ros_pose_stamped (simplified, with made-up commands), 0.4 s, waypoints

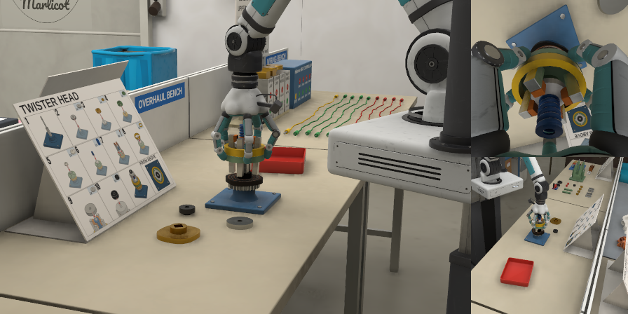R 528 20 121, 0 0 -100, 85 53 0, 85, tips 0 -51 146, 48 -16 146, 29 41 146, -29 41 146, -49 -15 146. Camera -504 1169 490, 66 -71 -24, -73 -68 1
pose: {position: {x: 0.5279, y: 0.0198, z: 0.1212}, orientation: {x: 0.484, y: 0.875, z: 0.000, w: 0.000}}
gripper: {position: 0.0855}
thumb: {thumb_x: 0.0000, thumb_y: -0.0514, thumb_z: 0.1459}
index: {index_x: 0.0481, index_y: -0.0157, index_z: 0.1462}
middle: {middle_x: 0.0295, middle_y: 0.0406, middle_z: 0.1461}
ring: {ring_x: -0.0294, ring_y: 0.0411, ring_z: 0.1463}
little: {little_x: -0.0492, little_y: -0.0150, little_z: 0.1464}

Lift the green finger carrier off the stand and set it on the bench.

pose: {position: {x: 0.5279, y: 0.0191, z: 0.1908}, orientation: {x: 0.484, y: 0.875, z: 0.000, w: 0.000}}
gripper: {position: 0.0707}
thumb: {thumb_x: 0.0000, thumb_y: -0.0177, thumb_z: 0.1342}
index: {index_x: 0.0046, index_y: -0.0011, index_z: 0.1265}
middle: {middle_x: 0.0025, middle_y: 0.0046, middle_z: 0.1271}
ring: {ring_x: -0.0028, ring_y: 0.0035, ring_z: 0.1266}
little: {little_x: -0.0042, little_y: -0.0030, little_z: 0.1264}
